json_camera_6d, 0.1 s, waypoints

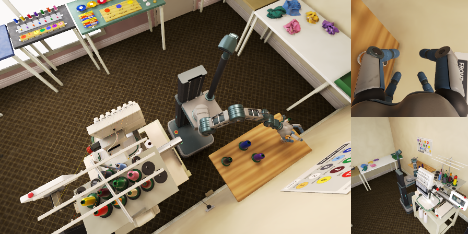R 884 138 1239, 88 43 20, -2 44 -90, 73, tips 0 -46 157, 46 0 157, 0 46 157, -46 0 157. Base. Camera 1338, 1 -38 -93
{"arm": {"position": [0.884, 0.138, 1.239], "rotation": [0.473, -0.787, -0.395, -0.015, 0.441, -0.897], "gripper": 0.073, "thumb": [0.000, -0.046, 0.157], "index": [0.046, 0.000, 0.157], "middle": [0.000, 0.046, 0.157], "ring": [-0.046, 0.000, 0.157]}, "base": [0.000, 0.000, 0.000]}

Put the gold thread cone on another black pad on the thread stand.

{"arm": {"position": [0.882, 0.160, 1.289], "rotation": [0.529, -0.759, -0.380, 0.037, 0.468, -0.883], "gripper": 0.074, "thumb": [0.000, -0.046, 0.157], "index": [0.046, 0.000, 0.157], "middle": [0.000, 0.045, 0.157], "ring": [-0.047, 0.000, 0.157]}, "base": [0.000, 0.000, 0.000]}
